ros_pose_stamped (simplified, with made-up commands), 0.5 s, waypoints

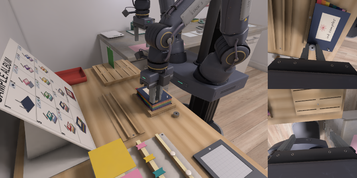R 308 -129 162, 0 0 -100, 0 -100 0, 110. L 448 211 64, 0 0 -100, -99 -16 0, 19. Base. Camera 722 581 413, -37 -74 -56, -89 46 -2
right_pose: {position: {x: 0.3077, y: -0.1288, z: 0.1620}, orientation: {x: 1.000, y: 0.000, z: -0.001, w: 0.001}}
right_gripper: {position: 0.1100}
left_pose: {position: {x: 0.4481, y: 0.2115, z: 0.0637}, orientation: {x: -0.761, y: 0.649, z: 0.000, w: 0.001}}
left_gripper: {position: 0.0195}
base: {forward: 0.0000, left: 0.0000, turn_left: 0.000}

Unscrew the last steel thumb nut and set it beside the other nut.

right_pose: {position: {x: 0.3076, y: -0.1287, z: 0.1622}, orientation: {x: 1.000, y: 0.000, z: 0.000, w: 0.001}}
left_pose: {position: {x: 0.4477, y: 0.2111, z: 0.0640}, orientation: {x: -0.978, y: 0.208, z: 0.000, w: 0.001}}
left_gripper: {position: 0.0335}
base: {forward: -0.0001, left: 0.0000, turn_left: 0.000}
